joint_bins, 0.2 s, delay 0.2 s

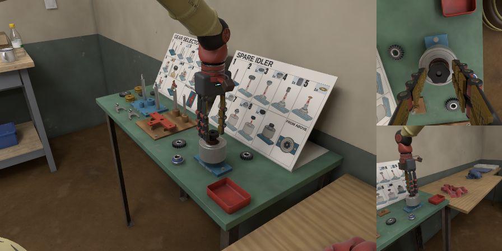R joints 3 35 22 69 0 54 -65, 734 -35 125, 0 0 -100, -88 48 0, 47. Torso joints 264. Camera 67 -419 548, 72 51 -47, 56 -83 -3

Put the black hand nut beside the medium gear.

127 128 128 128 126 128 215 90 128
